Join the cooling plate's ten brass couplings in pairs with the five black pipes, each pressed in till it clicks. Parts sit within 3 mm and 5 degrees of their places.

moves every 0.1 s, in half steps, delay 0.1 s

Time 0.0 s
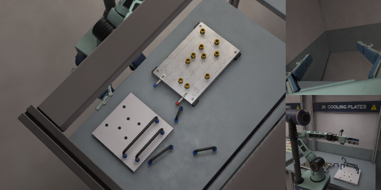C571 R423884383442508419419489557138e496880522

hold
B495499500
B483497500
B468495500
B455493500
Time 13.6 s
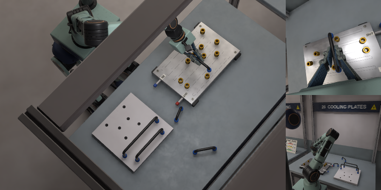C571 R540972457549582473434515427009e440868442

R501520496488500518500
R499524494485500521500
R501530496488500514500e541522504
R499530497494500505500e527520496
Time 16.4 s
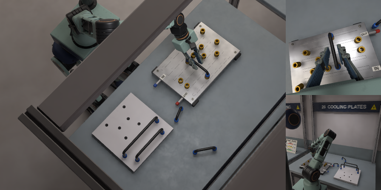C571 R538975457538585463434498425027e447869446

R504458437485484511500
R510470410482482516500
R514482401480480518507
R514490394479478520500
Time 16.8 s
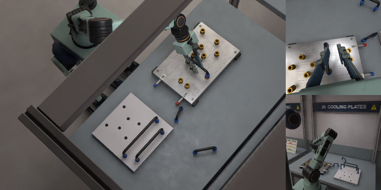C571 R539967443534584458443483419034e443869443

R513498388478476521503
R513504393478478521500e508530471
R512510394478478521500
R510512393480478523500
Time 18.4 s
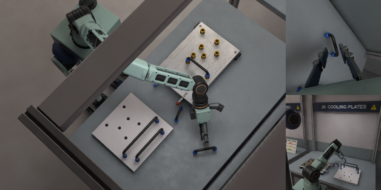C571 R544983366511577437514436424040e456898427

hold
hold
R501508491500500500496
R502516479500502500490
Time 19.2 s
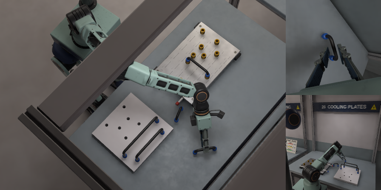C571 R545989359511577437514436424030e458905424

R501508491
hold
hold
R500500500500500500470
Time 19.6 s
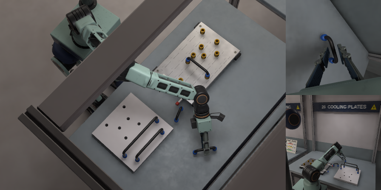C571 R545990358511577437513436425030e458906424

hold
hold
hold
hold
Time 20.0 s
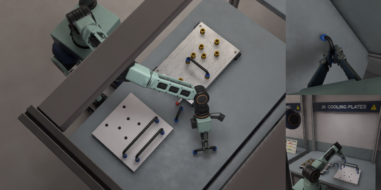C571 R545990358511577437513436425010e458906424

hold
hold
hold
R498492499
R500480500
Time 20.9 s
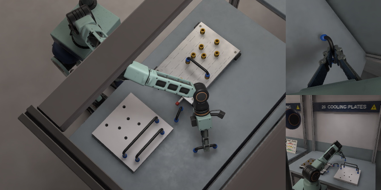C571 R546982361513577438517436425009e455899425

R516452572508468506500
R515458581508466506500
R517466582508464506500
R517470582508462506500e471474500
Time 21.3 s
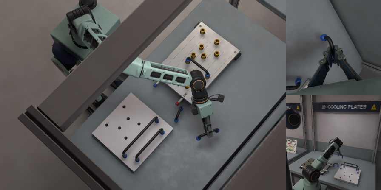C571 R549972377524581446537441428009e448889427

R516472583508462506500e472480498
R514476582507464505500e474482499
R514480582507464505500
R511484583507462505500
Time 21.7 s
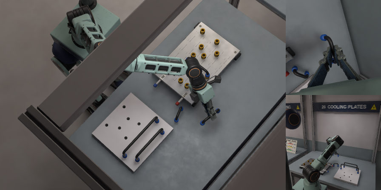C571 R552966395534584458558446439009e443885427

R510484582505462503500
R511486580504462501500
R511490583506462502500
R509492579506462502500
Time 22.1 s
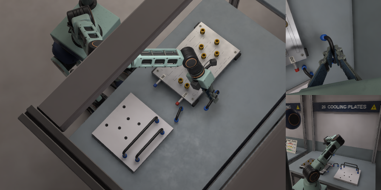C571 R554963412543586471574449457009e439883426

R510492582504462501500
R507492582503462499500
R505490581503462499500
R506492579503464499500
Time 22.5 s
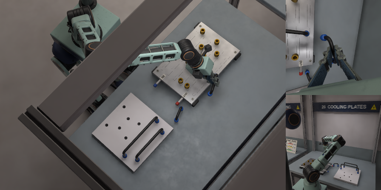C571 R556961431548587487584450478009e437884425

R506494579504464498500
R507494582504462498500
R504494580504462498500
R502498582504462498500e510534482
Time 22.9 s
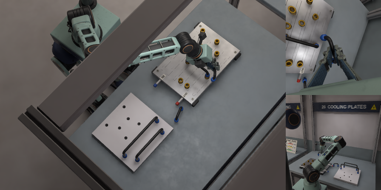C571 R557959448551586502586449501009e438888423

R504498580503462495500
R502500579503462495500
R501504580503462495500
R500508582505462493500
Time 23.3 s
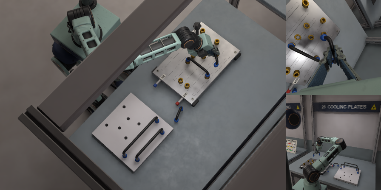C571 R558959465550584518581447524009e442895420

R499510579503464492500
R499514577503464492500
R498518581506462492500
R498524578506464492500
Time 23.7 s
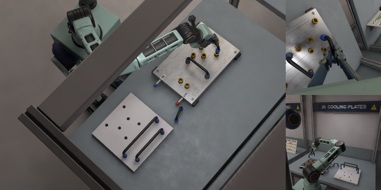C571 R557962483547581534568442544009e447904418

R496528570503468492500
R497532558503472492500
R498526538503482495500
R499520519502492497500
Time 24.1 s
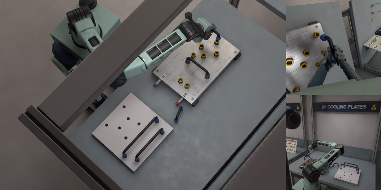C571 R557968497543578546553437557009e453913418

hold
R501502503
hold
hold
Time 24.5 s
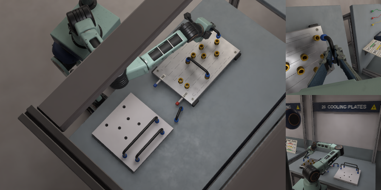C571 R557970498543577547552436557009e453914418

R498510499
R498518496501500503500
R498528496
R498532499
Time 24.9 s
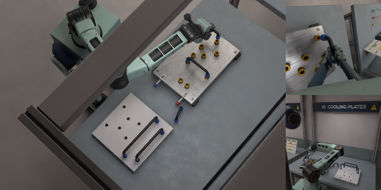C571 R556974498542578548552437557009e453916418

R498532499
R500528500
R500526500
R498522499
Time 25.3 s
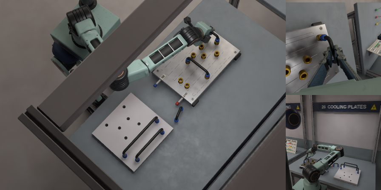C571 R557980498542577548552437557009e454919417

R498514499
R498510499
hold
R498510499
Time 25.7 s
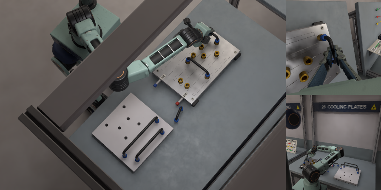C571 R556981498543577547551436557009e454919417

hold
hold
R498502499
R500496500
hold
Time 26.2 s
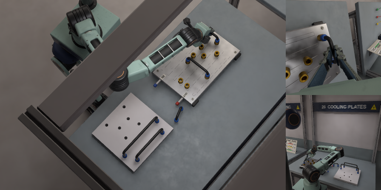C571 R557981498543577547552436557009e454919417

hold
hold
R500498500502500501518
R500500500
hold
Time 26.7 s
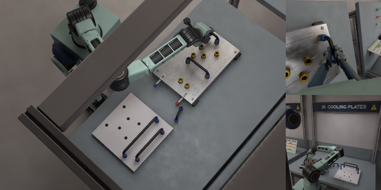C571 R557981498543577548551436557016e454919417

hold
hold
hold
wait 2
R495492494
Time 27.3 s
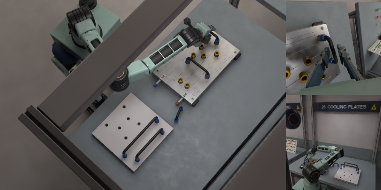C571 R557981498542577548552436557027e454919417

R489482488
R481466475499502502500
R475454461501506503505
R471448444501512503500
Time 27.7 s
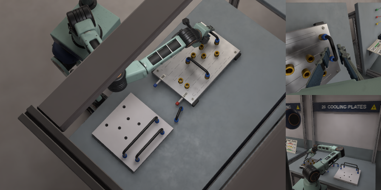C571 R554976494542578547553437557027e448916415

R470450431501520503500
R467456417502526504500
R464466410502530504500
R465478406501534506500
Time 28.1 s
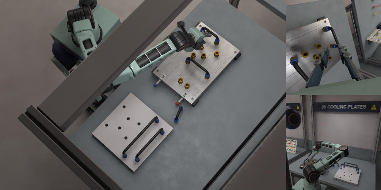C571 R546966478548578540563437546032e432908411

R463486405501534506503
R459496404501534506500
R457502400501534506505
R456506402502534504500
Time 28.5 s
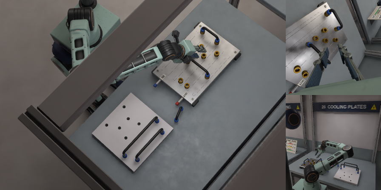C571 R538963457554579528575440528037e415902410

R456508405504536505500
R453512405504536505500
R454514408502534504500
R452522407501534503500e444492511
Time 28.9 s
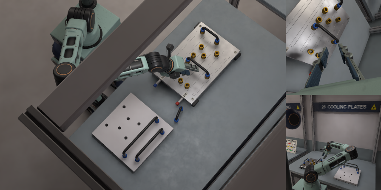C571 R528965436558580515581441505037e400899412

R453526412502534504505
R453534412502534504500
R454540415502532501500
R455548424502530501497
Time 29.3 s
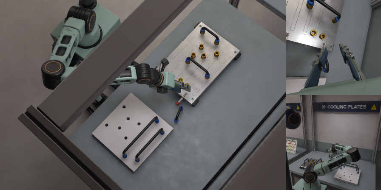C571 R518972417558581502581443484042e390898414

R459550433502528501500
R471542451501520503500
R480528469501512503500
R491512484
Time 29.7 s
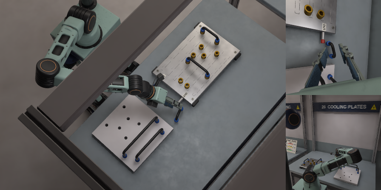C571 R510981404557582493577444469039e386898415

hold
R500500500500502500500
hold
hold
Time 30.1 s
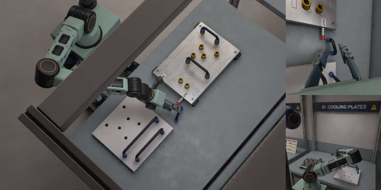C571 R509982403557582492576444467039e386898415

R507510497500500500497
R516520494500500500491
R524532490497502501500
R527538489
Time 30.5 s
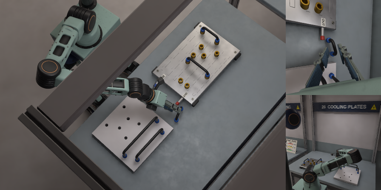C571 R512985402557582492576444467030e390899413

R522530493e525522485
R513520495e514520490
R506510499e508508496
Re503500499
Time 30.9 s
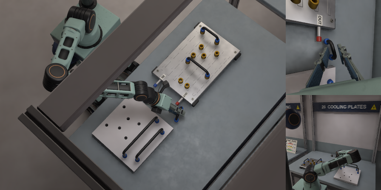C571 R516991400556582491576444467030e394903411

R500500500
R500500500500500500470
hold
hold
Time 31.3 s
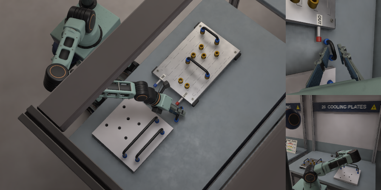C571 R516991401557582491576444467023e395903411

hold
hold
hold
hold
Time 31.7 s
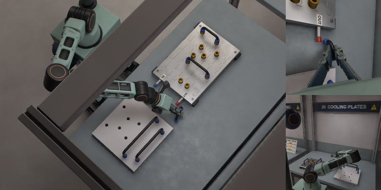C571 R516991401557582491576444467009e394903411

hold
R500492500
R500480500
R501462503
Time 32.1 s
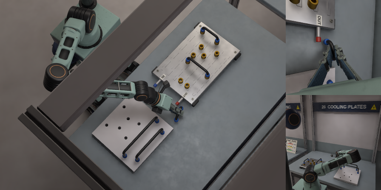C571 R516989401557582491576444467009e394902412

R503444507
R508428517502502501500
R513418531502504504500
R518414541502504504500
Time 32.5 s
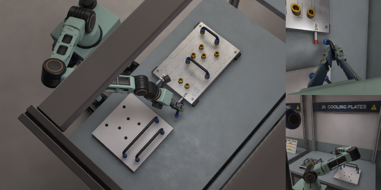C571 R517974404555583490576445465009e394893415

R521416551502504504500
R523422559502506504500
R525426566501508503500
R528436572501508503500
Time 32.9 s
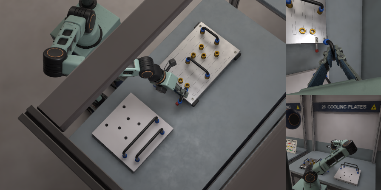C571 R522957417553584488575447461009e399881423

R529448578501508503500e541452535
R530460584501510503500e546454539
R531470589501510503500
R531478594499510502500
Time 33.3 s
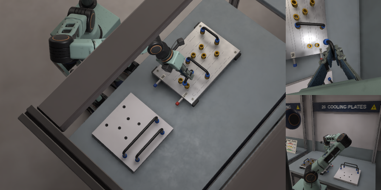C571 R529948435550585485574449456009e409870431

R530484598500512500500
R528496597499512497500
R526508593499510497500
R525526592498508496500
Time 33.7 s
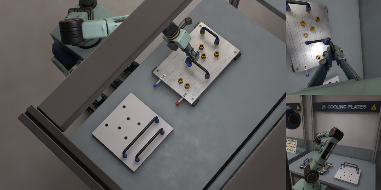C571 R535946456549585480569448450009e421861445

R524540586498508496500
R519556576499508494500
R516570569501508496500e572504532
R511576556501506496500e572516515
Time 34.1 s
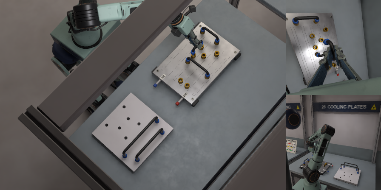C571 R539958473551583475564445447009e435858455

R510572543501504496500e568522507
R504552527e547520503
R501532513e528516498
R499516504500500500500
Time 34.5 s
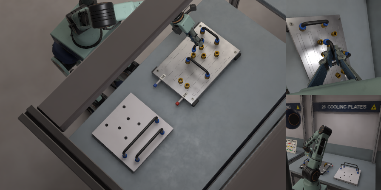C571 R541970480552581474562443445009e446862456

hold
hold
hold
hold
R501508498500502500500
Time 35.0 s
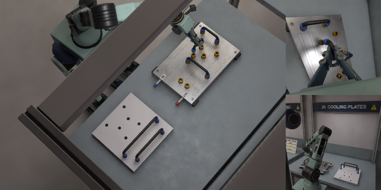C571 R541970480552581474562443445009e447862456

R501518498
R501528498499502497500
R500532500
R500530500
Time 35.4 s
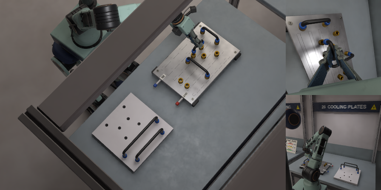C571 R541975479552581473560443445009e450865455

R498526499
R498524499
R500520500
R500514500
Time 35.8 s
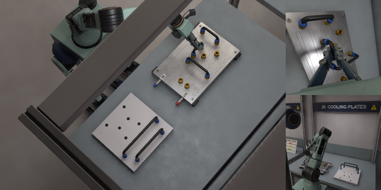C571 R541980479553581473560442445009e454867454

R499512502
hold
hold
R500504500
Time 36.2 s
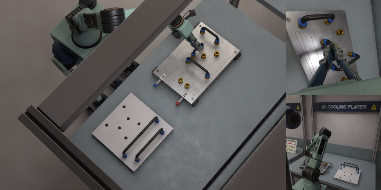C571 R541981479553580473560442445009e454868455

R500496500
hold
hold
hold
R500498500500500500518
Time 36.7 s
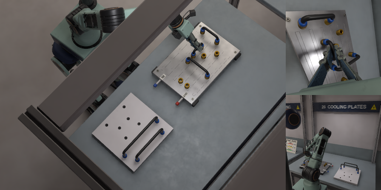C571 R541981479553580473560442445009e454867455

R500500500
hold
hold
hold
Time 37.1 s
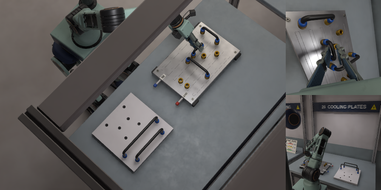C571 R541981479553580473560442445027e454867455

hold
hold
R493492503
R487482505
R478468504e466476508
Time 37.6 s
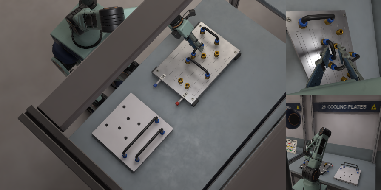C571 R540979480553580473560442445027e452866456

R469456496499500502504e450466512
R461458471499502504500e436462512
R460464449499502504500e427464511
R459474426500502507500e423470506
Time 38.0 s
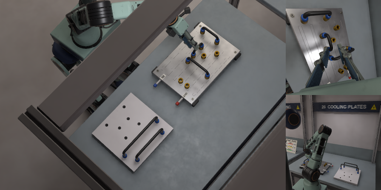C571 R532970474551581472561443445031e439858458

R457478415500502507500e427476504
R455484409498504506500e431482502
R453488410498504506500e435488499
R451490409498502506505e438492494
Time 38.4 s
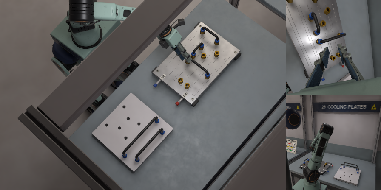C571 R522967455546584471563446444031e423854458

R449492407498502506504
R449494412501502506500
R446496412499502504500
R446496412499502504500
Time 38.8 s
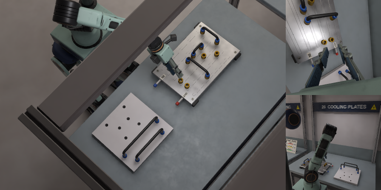C571 R511965435543585470564448443035e410854455

R447498415499502504504
R444498411499502504500
R443498413498502503500
R441500416498502503500
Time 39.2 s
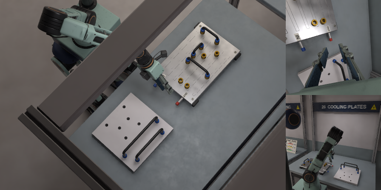C571 R499965416540586470565450443039e396858448

R440502418
R440504418499502502500
R438506417499504502500
R437508418
